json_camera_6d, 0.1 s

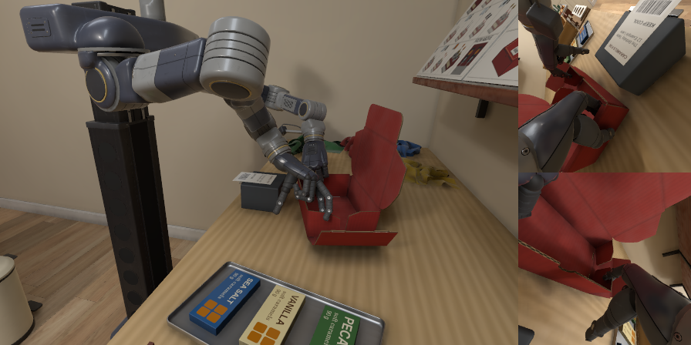R 99 93 671, -7 100 -6, 94 5 -35, 96, tips 15 -13 123, 23 97 127, 5 106 125, -10 40 66, -21 39 60. L 168 46 879, 25 89 37, 31 -44 84, 10, tips 17 -32 125, 23 -58 125, 6 -57 124, -10 -42 60, -21 -40 54. Base. Camera 378, -1 -94 -34
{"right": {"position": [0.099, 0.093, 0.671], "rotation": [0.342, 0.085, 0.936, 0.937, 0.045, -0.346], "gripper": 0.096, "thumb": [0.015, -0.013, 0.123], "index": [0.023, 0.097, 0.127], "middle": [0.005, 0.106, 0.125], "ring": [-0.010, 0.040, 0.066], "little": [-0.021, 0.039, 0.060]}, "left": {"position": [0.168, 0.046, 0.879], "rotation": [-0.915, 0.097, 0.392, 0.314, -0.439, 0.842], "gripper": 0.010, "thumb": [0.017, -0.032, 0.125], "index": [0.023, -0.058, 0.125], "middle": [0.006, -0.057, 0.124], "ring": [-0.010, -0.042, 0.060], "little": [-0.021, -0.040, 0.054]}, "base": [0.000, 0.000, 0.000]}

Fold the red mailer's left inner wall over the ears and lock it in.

{"right": {"position": [0.080, 0.097, 0.668], "rotation": [0.363, 0.095, 0.927, 0.926, 0.075, -0.370], "gripper": 0.095, "thumb": [0.015, -0.013, 0.123], "index": [0.017, 0.094, 0.127], "middle": [0.012, 0.101, 0.126], "ring": [-0.010, 0.040, 0.066], "little": [-0.021, 0.039, 0.060]}, "left": {"position": [0.179, 0.052, 0.866], "rotation": [-0.912, 0.094, 0.400, 0.323, -0.437, 0.839], "gripper": 0.000, "thumb": [0.015, -0.040, 0.123], "index": [0.023, -0.055, 0.124], "middle": [0.006, -0.057, 0.124], "ring": [-0.010, -0.042, 0.059], "little": [-0.021, -0.040, 0.054]}, "base": [0.000, 0.000, 0.000]}
